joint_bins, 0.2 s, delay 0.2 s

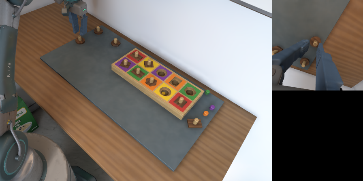R joints -21 38 77 0 65 23, 626 232 74, -1 0 -100, 3 100 0, 26. Torso joints 27. Base. Camera 17 -361 659, 58 24 -78, 48 -88 9

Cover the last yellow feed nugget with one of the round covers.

128 128 128 128 128 128 74 128 128 128 128
